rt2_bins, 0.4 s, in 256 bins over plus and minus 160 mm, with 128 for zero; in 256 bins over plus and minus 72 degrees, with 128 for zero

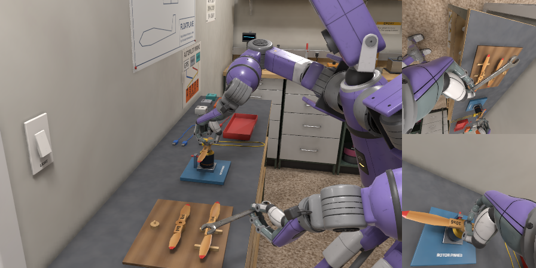R 461 -252 108, -1 1 -100, 78 -63 -1, 2, tips 18 33 107, 20 57 108, 6 44 64, -10 42 57. L 420 243 150, 43 -90 0, -1 0 100, 0, tips 16 -40 124, 24 -54 125, 6 -53 124, -10 -38 58. Base. Camera 623 916 583, -11 -93 -35, -99 12 1

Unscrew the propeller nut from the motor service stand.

0 130 128 128 128 128 208 255 128 128 128 128 128 128 128 129 127 128 129 127 128 128 128 128 128 128 255 128 128 128 128 128 128 128 128 128 128 128 128 128 128 128
